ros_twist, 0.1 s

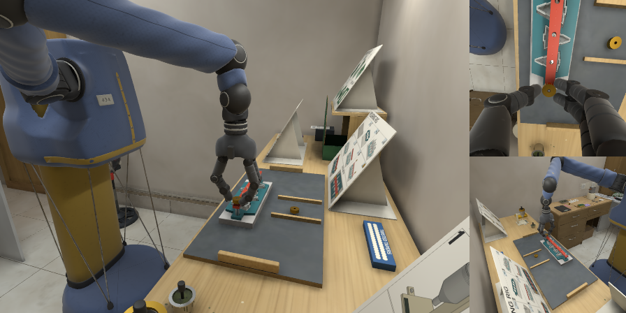R 778 -274 100, -1 1 -100, 100 3 -1, 22, tips 0 -23 177, 15 21 178, -15 22 178. Base. Camera 994 -902 428, -31 90 -31, 95 32 -2

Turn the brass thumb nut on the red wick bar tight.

twist: {linear: {x: -0.002, y: -0.005, z: 0.006}, angular: {x: 0.01, y: 0.01, z: 1.78}}
gripper: {position: 0.025}
thumb: {thumb_x: 0.000, thumb_y: 0.000, thumb_z: 0.000}
index: {index_x: 0.000, index_y: 0.000, index_z: 0.000}
middle: {middle_x: 0.000, middle_y: 0.009, middle_z: 0.011}
cmd_vel: {linear: {x: 0.000, y: 0.000}, angular: {z: 0.00}}
